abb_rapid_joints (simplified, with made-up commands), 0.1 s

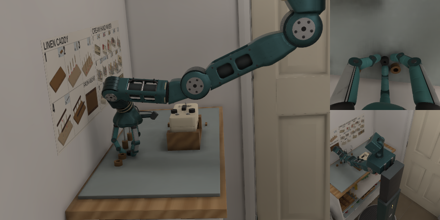R joints 2 59 38 -39 -105 -78, 636 -82 28, 3 0 -100, 35 94 2, 27, tips 0 -21 153, 20 11 153, -18 11 153. Torso joints 659. Base. Camera 311 1291 527, 13 -96 -25, -99 -12 -8
MoveAbsJ [1.7,58.7,37.5,-38.8,-105.3,-78.1], v10, fine, tool0;
g_MoveTo 26.7;
Set_thumb [0.0,-20.9,152.6];
Set_index [19.9,11.5,152.7];
Set_middle [-18.3,10.5,152.6];
Set_torso [659.3];
Set_base [0.0,0.0,0.0];

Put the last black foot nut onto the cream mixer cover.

MoveAbsJ [1.8,58.9,36.8,-38.7,-104.9,-77.8], v30, fine, tool0;
g_MoveTo 17.4;
Set_thumb [0.0,-15.9,152.6];
Set_index [14.9,8.5,152.7];
Set_middle [-13.3,7.5,152.6];
